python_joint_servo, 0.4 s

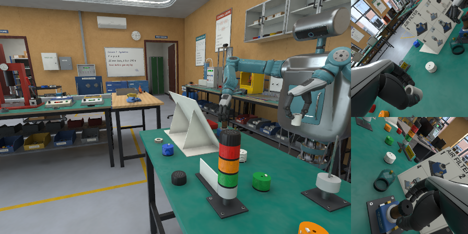R joints 115 53 -125 116 63 -35 43, 493 -187 120, -1 0 -100, 82 58 -1, 48, tips 15 15 124, 24 79 125, 6 78 125. L joints 54 51 -29 132 59 -96 36, 448 220 225, 0 0 -100, -94 34 0, 22, tips 15 -29 124, 21 -63 125, 4 -67 125. Torso joints 288. Base. Camera 1084 731 398, -29 -92 -25, -95 31 -2
right.servo_j([2.001, 0.923, -2.179, 2.033, 1.106, -0.618, 0.744])
right.gripper.move(0.048)
right.move_thumb(0.015, 0.015, 0.124)
right.move_index(0.024, 0.079, 0.125)
right.move_middle(0.006, 0.078, 0.125)
left.servo_j([0.943, 0.897, -0.505, 2.312, 1.035, -1.670, 0.631])
left.gripper.move(0.022)
left.move_thumb(0.015, -0.029, 0.124)
left.move_index(0.021, -0.063, 0.125)
left.move_middle(0.004, -0.067, 0.125)
torso.move(0.288)
base.move(0.000, 0.000, 0.000)

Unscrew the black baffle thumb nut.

right.servo_j([1.758, 0.793, -1.878, 2.127, 0.791, -1.356, 1.699])
right.move_middle(0.006, 0.079, 0.125)
left.servo_j([0.941, 0.899, -0.505, 2.312, 1.034, -1.668, 0.631])
left.gripper.move(0.007)
left.move_thumb(0.015, -0.038, 0.122)
left.move_index(0.021, -0.060, 0.124)
left.move_middle(0.005, -0.062, 0.124)
